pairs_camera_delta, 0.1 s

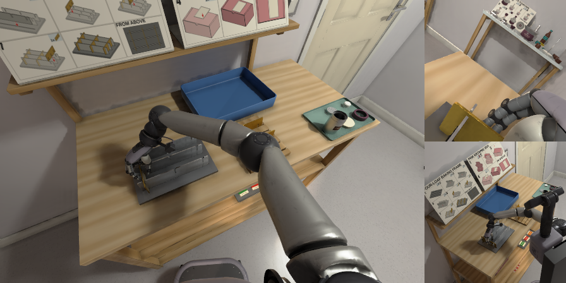R -225 105 588, 3 81 58, -91 26 -32, 14, tips 13 26 104, 20 52 105, 5 53 105, -8 34 55. Base. Head -4 53. Camera 589, 0 -60 -80

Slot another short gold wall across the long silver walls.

position x=+1 y=-12 z=-16 grip=+1 thumb thumb_x=+0 thumb_y=+0 thumb_z=+0 middle middle_x=+1 middle_y=+0 middle_z=+0 ring ring_x=+0 ring_y=+0 ring_z=+0 | base forward=+0 left=+0 turn_left=+0.0
